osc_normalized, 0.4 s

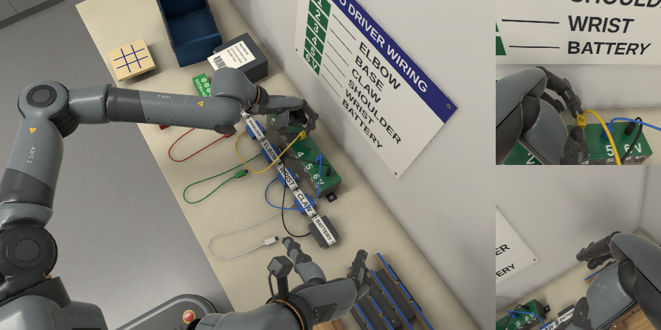R 524 -4 325, 35 65 -68, 74 -64 -23, 96, tips 17 -13 122, 29 106 124, 6 107 125, -18 107 121. L 665 273 126, 9 -64 -77, -98 -21 6, 1, tips 16 -35 107, 25 -59 109, 6 -45 63, -14 -43 56. Camera 399 -62 949, 13 37 -92, 88 -47 -6

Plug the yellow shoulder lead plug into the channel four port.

[0.000, 0.001, 0.000, 0.000, 0.000, 0.000, -1.00, 0.000, 0.000, 0.000, 0.000, 0.000, 0.000, 0.000, 0.000, 0.000, 0.000, 0.000, 0.000, 0.095, -0.073, -0.216, -0.108, 0.098, 0.108, 0.99, -0.001, 0.006, 0.004, 0.000, 0.000, 0.000, 0.000, 0.000, 0.000, 0.000, 0.000, 0.000]
